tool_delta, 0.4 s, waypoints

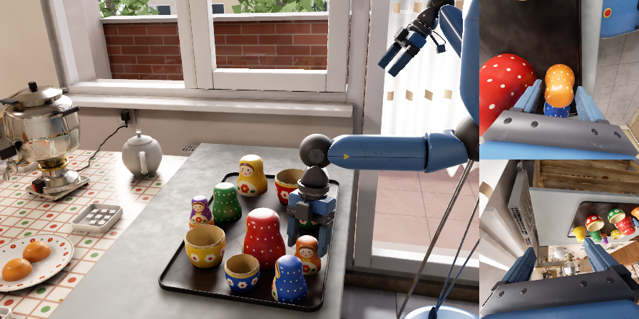R 439 347 1369, -61 79 0, 1 0 -100, 94. L 122 615 843, -10 98 -14, 82 0 -58, 66. Base. Camera 676, -2 42 91, 100 5 0

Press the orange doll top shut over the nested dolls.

R500500500 L500500500500500500460 B500500500
